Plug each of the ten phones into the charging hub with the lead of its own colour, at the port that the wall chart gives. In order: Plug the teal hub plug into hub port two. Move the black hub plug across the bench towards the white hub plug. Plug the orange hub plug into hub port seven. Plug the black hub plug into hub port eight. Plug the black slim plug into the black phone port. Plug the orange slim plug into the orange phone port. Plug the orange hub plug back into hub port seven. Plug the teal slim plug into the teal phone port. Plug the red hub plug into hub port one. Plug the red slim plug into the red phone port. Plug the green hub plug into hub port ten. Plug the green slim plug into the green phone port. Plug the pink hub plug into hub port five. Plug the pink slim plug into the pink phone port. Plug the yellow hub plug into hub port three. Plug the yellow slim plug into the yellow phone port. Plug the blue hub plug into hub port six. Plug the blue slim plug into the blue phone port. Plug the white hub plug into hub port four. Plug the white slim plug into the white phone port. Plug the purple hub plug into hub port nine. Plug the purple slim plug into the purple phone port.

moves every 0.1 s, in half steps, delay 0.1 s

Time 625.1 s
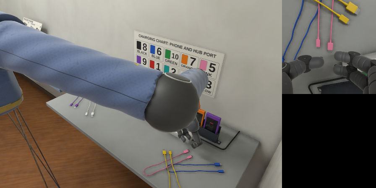C533 R562691431513599500454506588018t500479658i515519660m485519660e516563338

R478546490
R487540495500498500500
R492530498
R496516500
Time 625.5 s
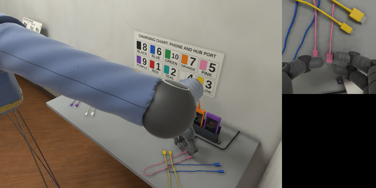C533 R559701429513599500453507588018t500479658i515519660m485519660e515567338

hold
hold
R496496498
hold
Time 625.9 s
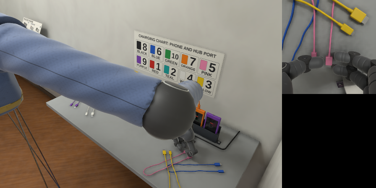C533 R559703429513599500453507588018t500479658i515519660m485519660e515568338

hold
R497502501
R497506501
R498508499
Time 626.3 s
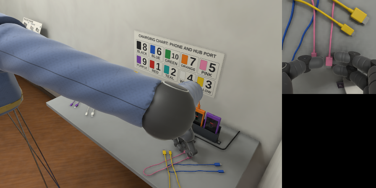C533 R559703429513599500453506588018t500479658i515519660m485519660e515568338

R498508499499500502500
R498506499
R497504501
R497504501
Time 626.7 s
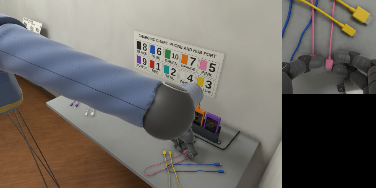C533 R559706429512599499453506588018t500479658i515519660m485519660e515569339

R497504501
R497496501
Rt500500501i500501501
R498496499
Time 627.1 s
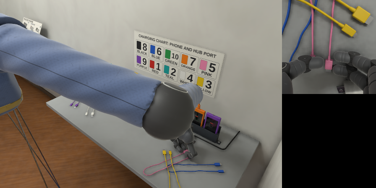C533 R559706429512599499453506588017t500479658i515519660m485519660e516570339

hold
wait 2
R497498501t500503500i500497500m500497500
Rt500505500i500495500m500496500
Rm500496500
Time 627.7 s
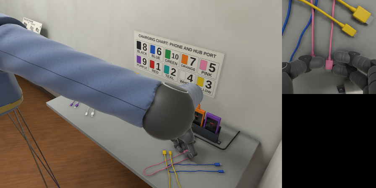C533 R559706429512599499453506588015t500481659i515518660m485518660e515570339

R496498500t500504500i500495500m500496500
Rt500499500i500495500m500500501
Rt500498500i500495500m500501500
Ri500495500
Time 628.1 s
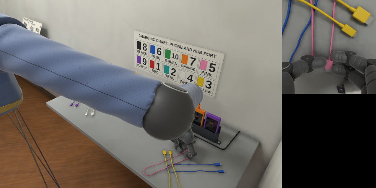C533 R559706429512599500453506588008t500483659i515512660m485516660e515570339

Ri500495500
Ri500495500
Ri500495500
Rt500504498i500498499m500497499
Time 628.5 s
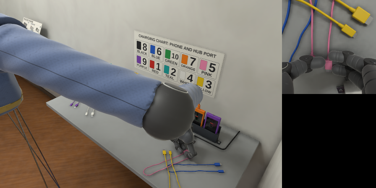C533 R559706429512599499453506588008t500481659i515507660m485517660e515570339

R498498499t500508496i500496497m500494498
Rt500511495i500494496m500492497
hold
Rt500510495i500493495m500492496
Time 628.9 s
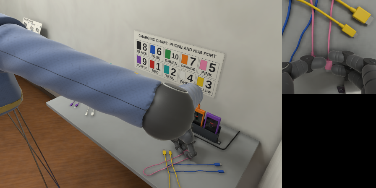C533 R559706429512599499453506588005t500483658i515508661m485515660e515570339

R497498501t500510495i500492495m500492496
R497496501t500511495i500491495m500491496
R497494501
R497492501
R497492501
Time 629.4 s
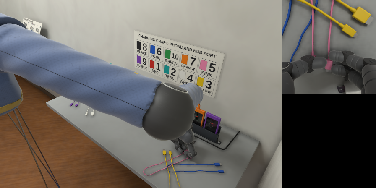C533 R559706429512599499453506588005t500484658i515508661m485515660e515569339

Rt500511493i500490493m500490495
hold
hold
R497480501
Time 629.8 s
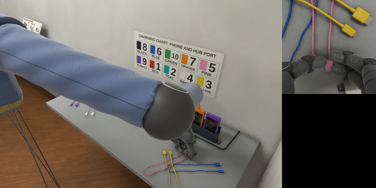C533 R559705429512599499453506588005t500484659i515508661m485515660e515569339

R493458501
R479428505503498499500
R457412508504498500500
R420428517513500498500
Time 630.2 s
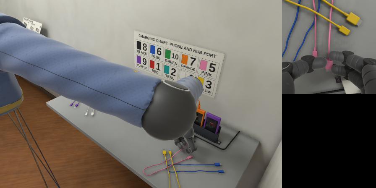C533 R556695430513599501452505588005t500484659i515508661m485515660e515566336

R388454525525504496500
R369476530540516497500e456480405
R370484533551530498500e448478396
R383490538558542502500e446482404
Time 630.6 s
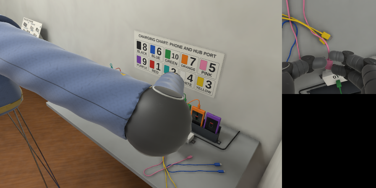C533 R534686436517597520459488590005t500484659i515508661m485515660e509561321

R398492540561548506500
R412492543558550511500
R420494541556548515500
R425496541557548518500
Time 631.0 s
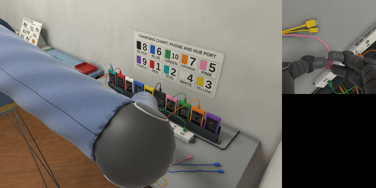C533 R514684445524584548492452587005t500484659i515508661m485515660e500559306

R429498538557550520500
R429496538557550525500
R424496538557550529500
R423498540560552533500e496586528
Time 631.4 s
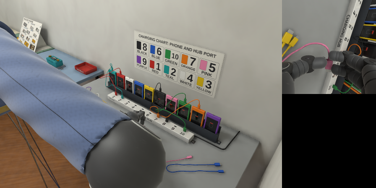C533 R500683454533567567529425560005t500484659i515508661m485516660e497566304

R419498544562552537500e493612542
R417498548565552540500e485634551
R422498550564548542500e474644556
R435498560565546543500t500509495i500491495m500492496e464650565
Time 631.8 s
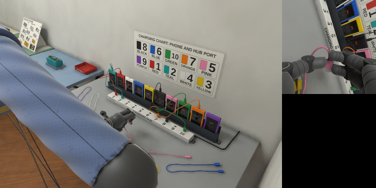C533 R484682463543546577565424509005t500484659i515508661m485516660e496586311

R473496574566544546500t500507496i500493496m500493497e465636572
R513496587570542548500e469618577
R549496598569540549500e478596581
R569498602565534547500t500509495i500492495m500492496e483580584
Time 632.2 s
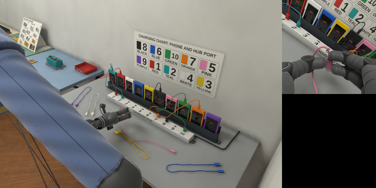C533 R483680479555526579581459457005t500484659i515508661m485515660e490613326

R575502603552526538500e491562582
R576508599537520527500e498548579
R565514581521512516500t500510495i500491495m500491496e505528565
R549520564e508514548
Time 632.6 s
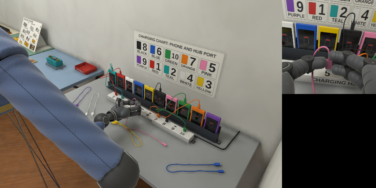C533 R499681500564514576577497436005t500484659i515508661m485515660e488627343

R532516541501502503500t500511494i500490494m500490496e509504530
R519510524
hold
hold
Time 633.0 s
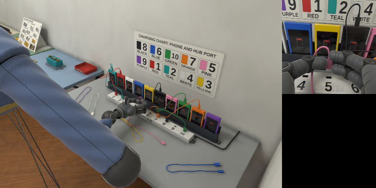C533 R506685508564514575576500435005t500485659i515508662m485515661e489630351

R497498501
hold
hold
hold
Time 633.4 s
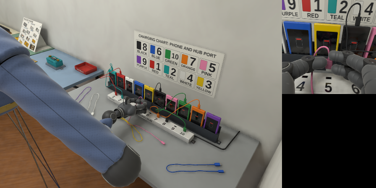C533 R506685508564515575576500435005t500485659i515508662m485515661e489630351

R496500500
R496504498498502499500
R496508498497504501500
R496508498
R496506498497502501500
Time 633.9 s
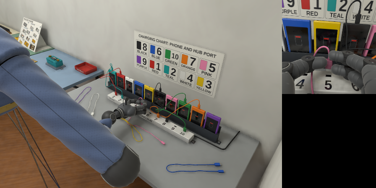C533 R506687508565516574575500434005t500485659i515508662m485515661e488631352

R496508498
R498508499500502500500
R498508499500502500500
R498506499
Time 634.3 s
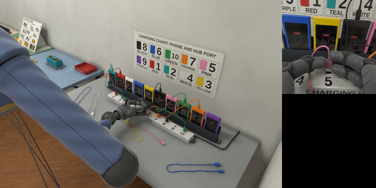C533 R506689507566516573574499433005t500485659i515508662m485515661e487632352

R497504501
R499502502
R501500503
R501500503
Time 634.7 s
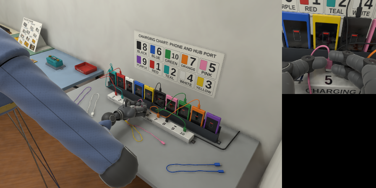C533 R506690508566517573574499433005t500485659i515508662m485515661e486633353

R499500502
R499502502
hold
R497500501
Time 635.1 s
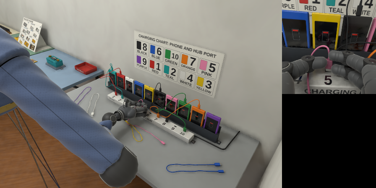C533 R507691508566517573574499433005t500485659i515508662m485515661e486633353

R497500501
R497502501
R497498501
hold
hold
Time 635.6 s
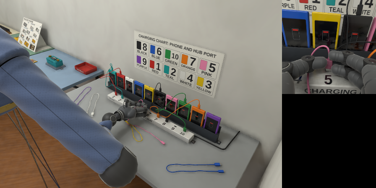C533 R507691508566517573574499433005t500485659i515508662m485515661e486633353

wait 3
Rt500513493i500488493m500488494
R497502501t500519488i500483489m500483491
R497510501t500522485i500480487m500480489
R497518501t500523484i500480486m500480488
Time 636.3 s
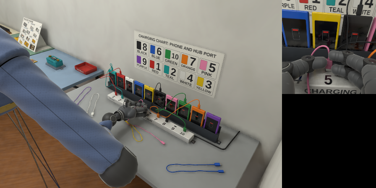C533 R507691508566517573574499433005t500485659i515508662m485515661e486633353

R497522501
R497522501496500500500
R498520504491500500500
R497512505488500498500
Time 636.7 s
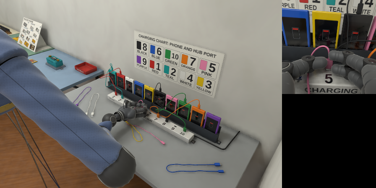C533 R506693508566517573574499433004t500485659i515508662m485516661e486634353

R496510507485500498500
R496512503488500498500
R494514499
R495514497
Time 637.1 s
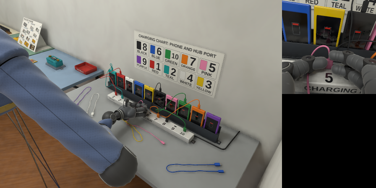C533 R506693509567522571574493433004t500485658i515509662m485516661e486633354

hold
hold
R495506497t500521486i500481487m500480488
R495498497t500512492i500490492m500488493
R494496499t500500498i500504497m500498497
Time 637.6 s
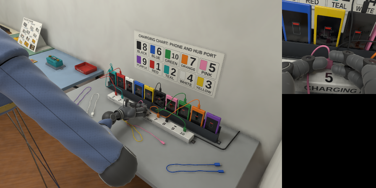C533 R506693509567522571574493433004t500485659i515509662m485516662e486633354

Rt500494500i500511498m500504498
Rt500493500i500512498
Ri500509500m500505499
Ri500503500m500502500
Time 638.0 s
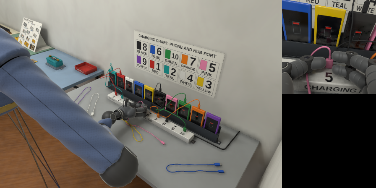C533 R506693508566522571574492433013t500481658i515517660m485518660e486633353

Rt500498501
R500498500t500499501
hold
hold
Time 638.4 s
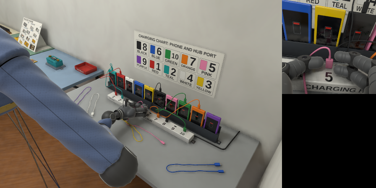C533 R506693508567522571574492433019t500478659i515520660m485520660e486633353

hold
R486492488t500502499m500499500
R475486470t500506497i500496499m500496499
R470478438500498500500t500503499i500499500m500499500e504474447
R475472413496496500500t500506497i500495498m500495498
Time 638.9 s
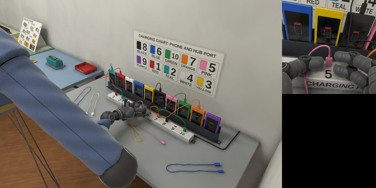C533 R504692505566523571574492433017t500480658i515519659m485519659e486633351

R494474408486488501500t500500501i500499500m500499500e515426394
R516480417474480502500t500498502i500500501m500501501e520402381
R530482425468474500500t500497502
R535486433458468497500
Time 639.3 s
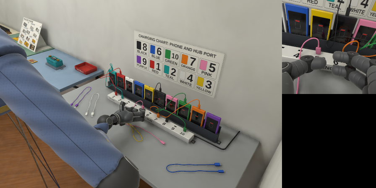C533 R503687488561530573579486440011t500482658i515517659m485517659e488620331

R540486440449462493500
R543486446447460489500i500501500
R542486448446458491500
R541488452448458492500
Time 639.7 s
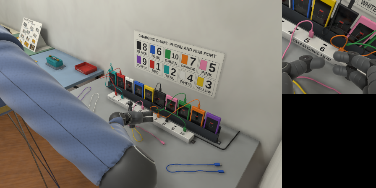C533 R510686475545551573589467468014t500481658i515517660m485518660e497591316

R540488453448458494500
R538490457449460497500
R539490458448460499500
R539492458447462501500e531466535
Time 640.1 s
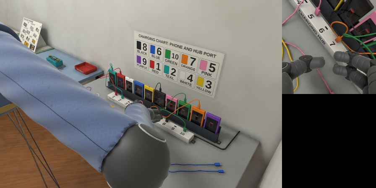C533 R517685465529573562590457509015t500481658i515518660m485518660e501574312

R542492457445462504500
R542490457444464506500
R541494454441466508500
R542496452439470512500
